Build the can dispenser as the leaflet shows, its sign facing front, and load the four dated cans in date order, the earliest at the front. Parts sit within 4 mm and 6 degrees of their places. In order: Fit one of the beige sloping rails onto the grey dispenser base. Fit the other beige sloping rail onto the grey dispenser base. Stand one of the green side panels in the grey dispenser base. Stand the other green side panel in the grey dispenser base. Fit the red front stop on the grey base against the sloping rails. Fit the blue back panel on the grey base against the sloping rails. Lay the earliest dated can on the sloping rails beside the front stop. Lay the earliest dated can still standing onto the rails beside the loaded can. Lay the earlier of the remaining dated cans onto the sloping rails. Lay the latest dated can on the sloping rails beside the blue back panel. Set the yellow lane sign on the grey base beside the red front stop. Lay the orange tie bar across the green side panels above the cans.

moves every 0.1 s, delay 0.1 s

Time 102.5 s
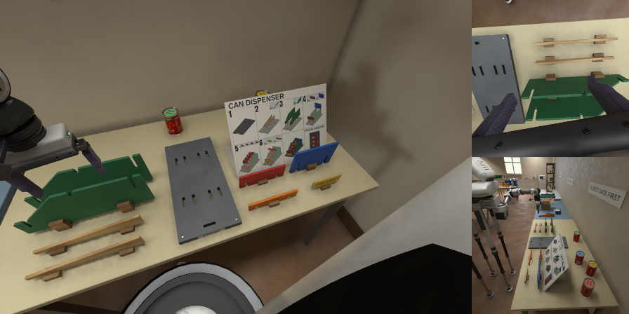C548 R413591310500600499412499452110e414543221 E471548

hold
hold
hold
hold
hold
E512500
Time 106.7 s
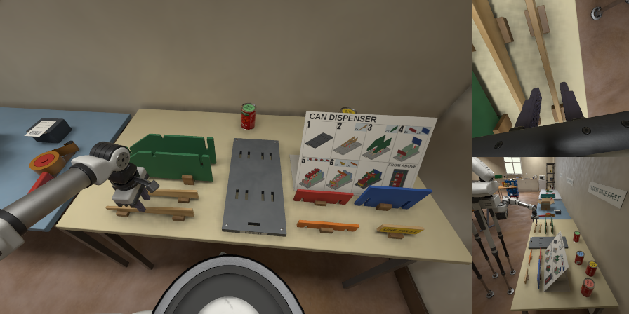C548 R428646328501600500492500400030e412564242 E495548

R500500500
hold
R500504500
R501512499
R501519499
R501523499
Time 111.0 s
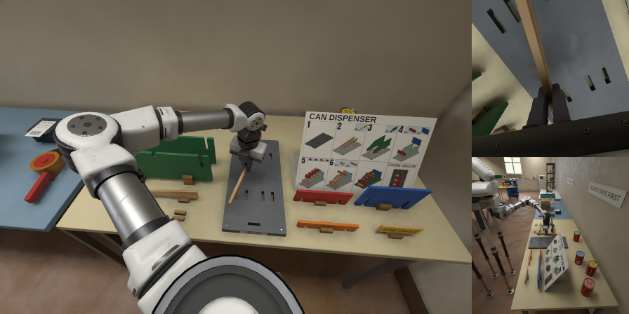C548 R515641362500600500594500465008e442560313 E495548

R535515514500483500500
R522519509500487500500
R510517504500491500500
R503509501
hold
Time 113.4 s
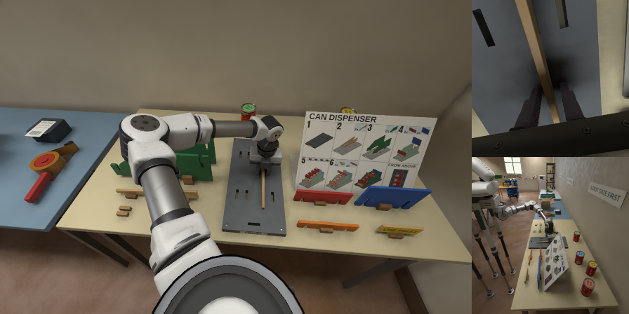C548 R529658368500600500600500491030e455570325 E495548

R500492500
R500480500
R499465499500503500500
R498453498500509500500
R494447498500515500500
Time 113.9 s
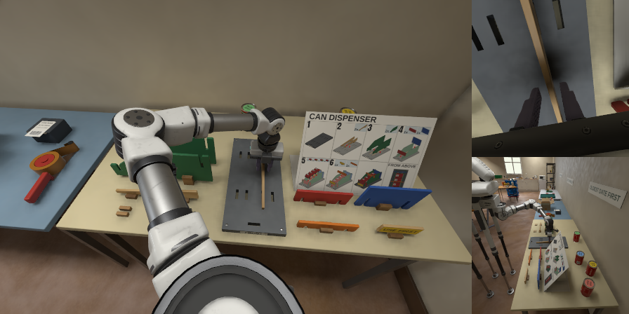C548 R529648368500600500599500489030e454566324 E495548

R489447497500518500500
R482451495500519500500
R476457494499520500500
R469465493499520500500
R463473492500520500500
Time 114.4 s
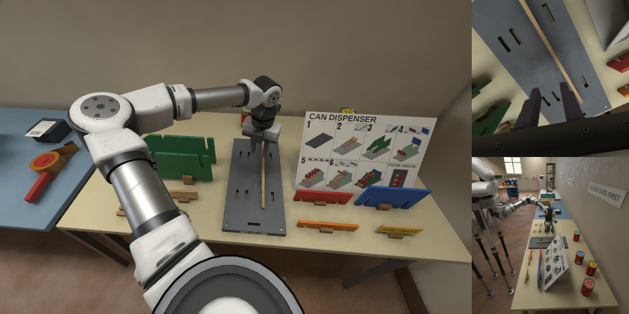C548 R521624366501600500591500458030e447553316 E495548

R456481491500519500500
R451488489500519501500
R447495488500519501500
R445501488500518500500
R444505488499517500500
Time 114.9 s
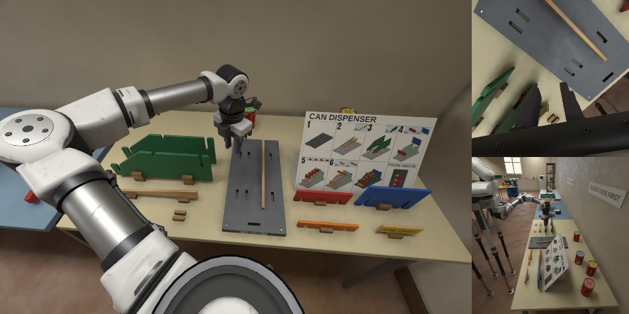C548 R500616361500600501574500433030e433551301 E495548

R444507488500516500500
R444508488500516500500
R443508487500516500500
R443508487500516501500
R444508488500516501500
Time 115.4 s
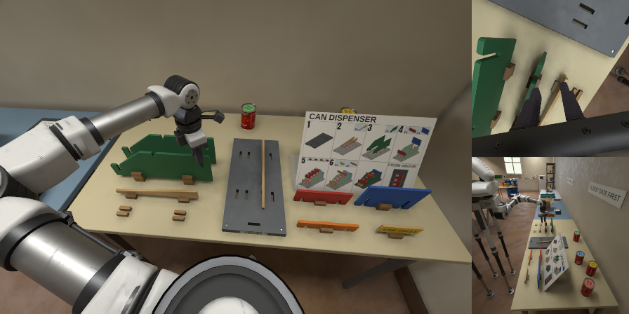C548 R469620354501600500549500413030e419557281 E495548

R444509488500516501500
R444510488500517500500
R446515488500518500500
R451523489500519500500
R459533491500519501500
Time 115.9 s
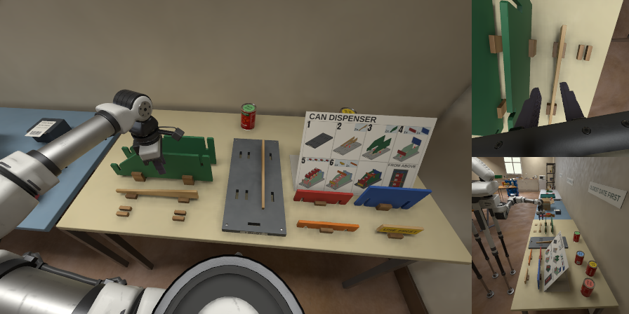C548 R441626348501600500521500402030e413563263 E495548

R469542494500519501500
R480544496500517501500
R490539498500513500500
R496526499500509500500
R499513500
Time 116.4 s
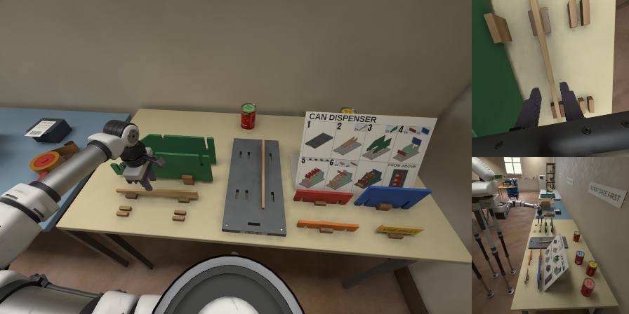C548 R429645345501600500493500400030e411573258 E495548

hold
hold
hold
R502512500501499501500
R503524499
R503528499e500516500
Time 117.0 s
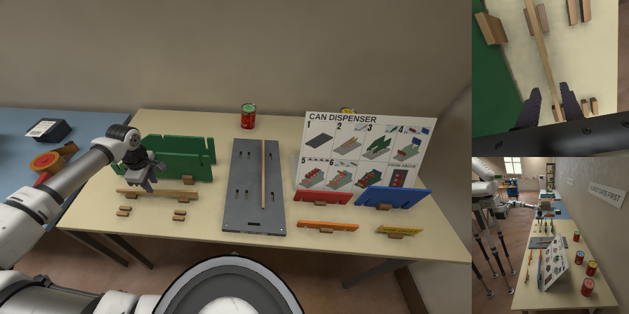C548 R429648345500600500491500400030e411576258 E495548

R500522500500500501500e501515501
R500514500e500510501
hold
hold
hold
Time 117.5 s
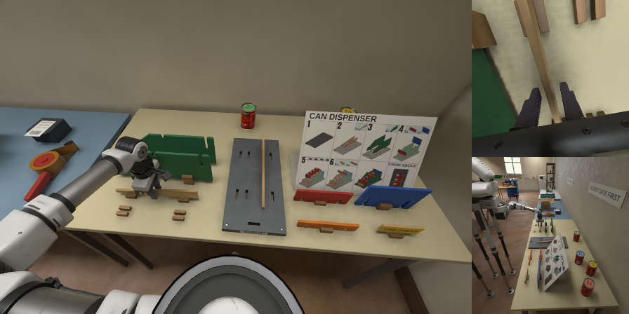C548 R430657345499600501492501400030e411580258 E495548

hold
R500500500500500500470
hold
hold
hold
hold
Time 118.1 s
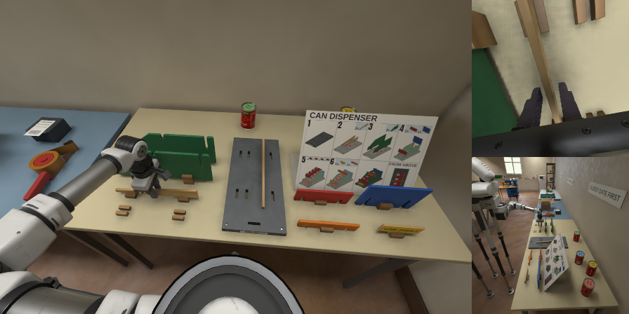C548 R430657345499600501492501400019e411580258 E495548

hold
R500493500
R500480500
R504470498500496500500
R511468496500490499500
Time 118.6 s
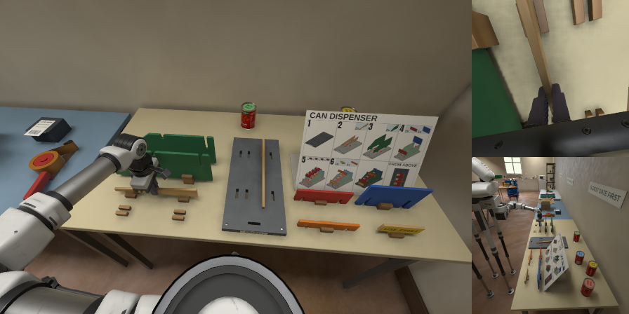C548 R430655345499600501492501400008e411578258 E495548

R521474492500485499500
R531483488500482500500
R539491485499480500500
R545497483499480500500
R546499485500480499500e501502506
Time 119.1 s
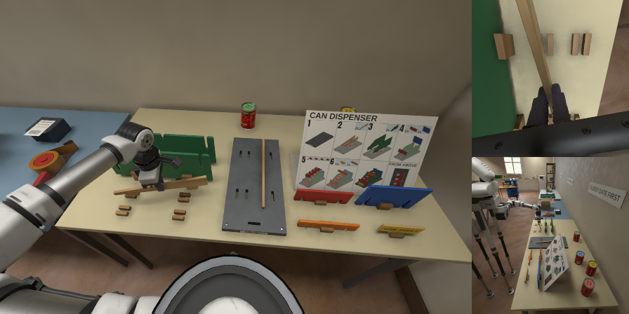C548 R442642341499600501517501402008e411572256 E495548

R546500488500481500500
R545499493500480499500
R545499499500480499500
R543499506500480499500
R542499511500481500500
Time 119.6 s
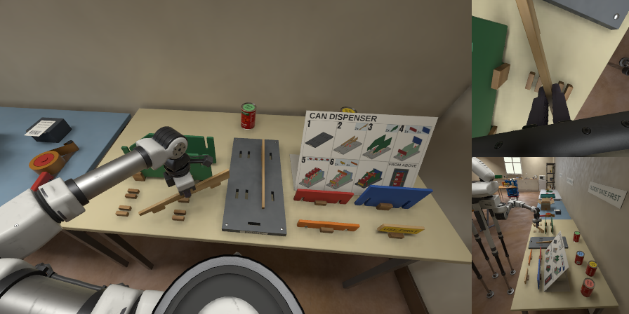C548 R462642335499600501547501412008e412572263 E495548

R541499516500480500500
R540499520500480500500
R539499524500480499500e518505544
R539499527500481499500e521507545
R539498530500480500500e525506546
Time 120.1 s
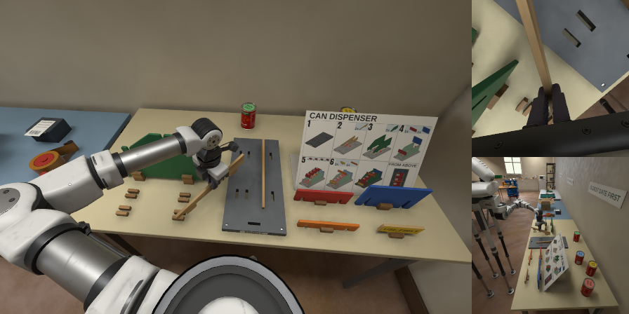C548 R485641344499600500576500435008e419572285 E495548

R538498533501480500500
R537500533501480500500
R537498533501481500500
R535502530500481500500
R532507527500481499500
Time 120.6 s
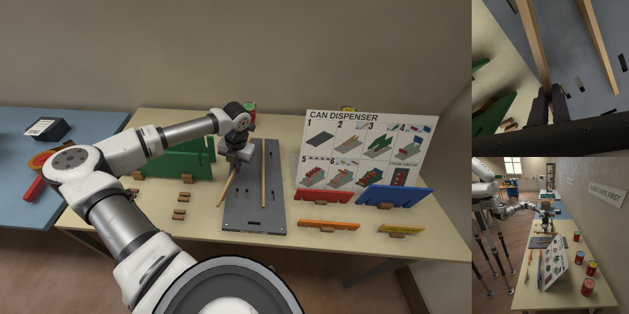C548 R502640358499600500593501462008e433573306 E495548

R524513522500482499500
R514518514501486500500
R507516506501492500500
R502508501501496500500
R500502500
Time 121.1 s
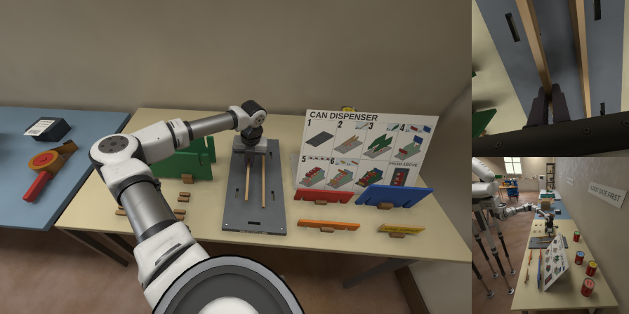C548 R515647369500600499600500491008e443577316 E495548

R500500500500500500500
R500500500
R500500500
R499503500500501500500
R498507500
R498510500
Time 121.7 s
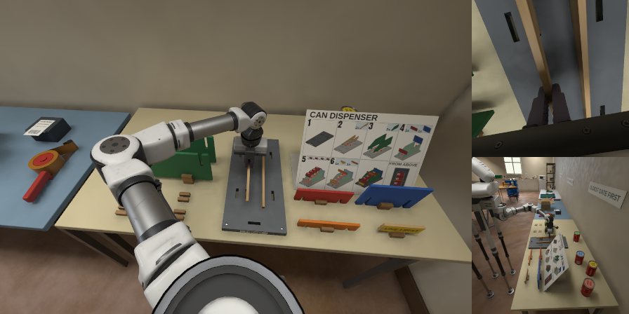C548 R515648369500600500600500492008e443577317 E495548

R499510500
R499511500
R500512500
R500513500500500500500
R500510500
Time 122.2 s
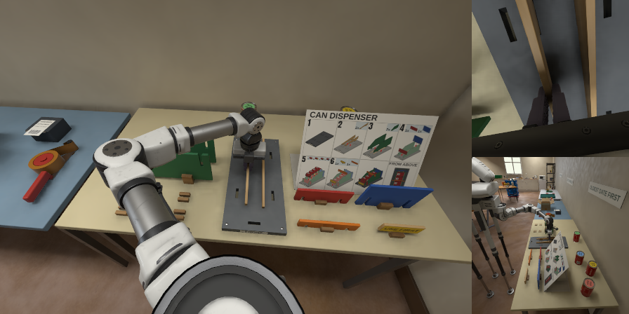C548 R514652369500600499600500491008e443580317 E495548

R500506500
hold
hold
R500503500500500500522
hold
hold
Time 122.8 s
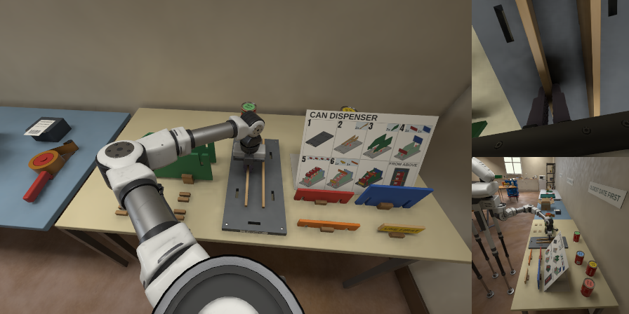C548 R514655369500600499600500491008e443581317 E495548

hold
hold
hold
R500492500
R500480500
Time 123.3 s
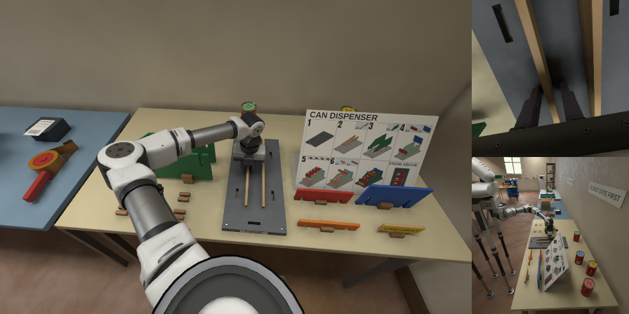C548 R514656369500600499600500491030e443581317 E495548

R496468500500504500500
R490462499500510500500
R480463499500515500500e487483488
R471466498500518500500e481487482
R463470498500520500500
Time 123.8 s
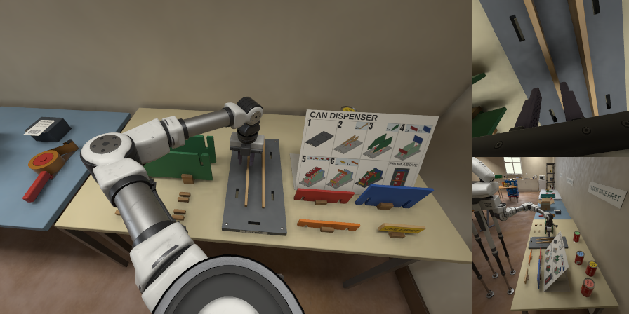C548 R510641369499600500598500480030e440574314 E495548

R459472498500520500500
R457475497500520500500
R457474497500520500500
R457474497500520500500
R457473497499519500500
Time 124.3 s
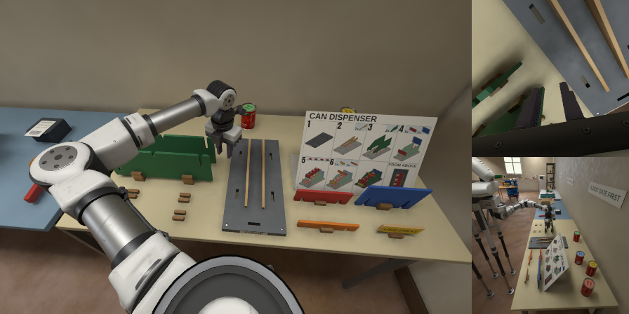C548 R490628368500600500585500447030e429569301 E495548

R457474498499519500500
R456474498500520500500
R457474497500520500500
R457474497500520500500
R457475498500520500500
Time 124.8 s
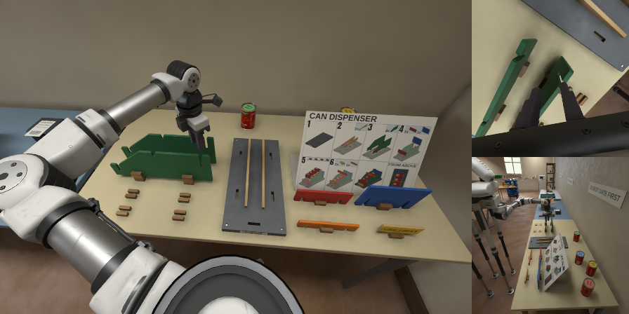C548 R470616367500600500565500424030e422564290 E495548

R458476498500520500500
R461480497500520500500
R465487498501520500500
R469497498500520500500e497493488
R475507499500520500500e498494491
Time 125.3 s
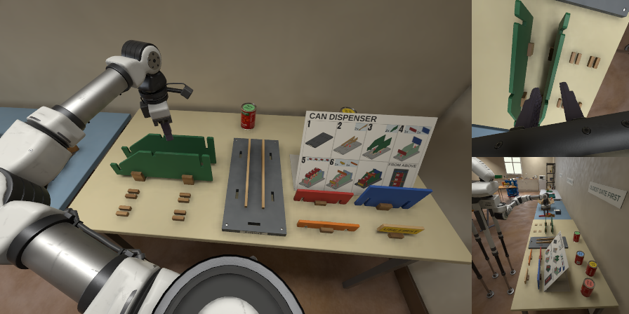C548 R448604365500600500532500405030e419561282 E495548

R480516499500519501500
R486524500501519500500
R490529500500517500500
R495527500500514500500
R498519500500509500500
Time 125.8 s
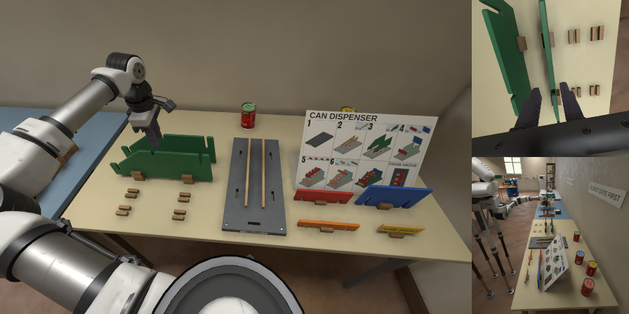C548 R438612365501600500499500400030e417563278 E495548

R500510500
R500502500500501500500
R500500500
hold
R500502500
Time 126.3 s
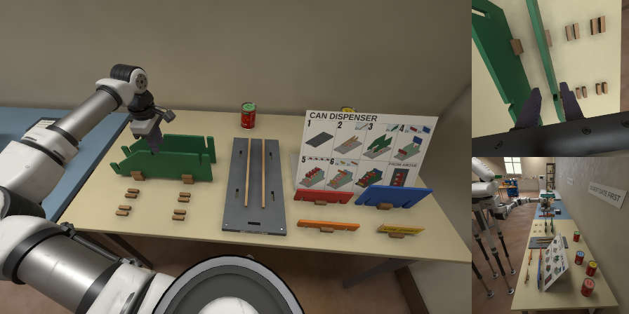C548 R438617365501600500491500400030e417566278 E495548

R501511499500499501500
R502522498500499502500
R501530499500499502500
R500531500
R500528500
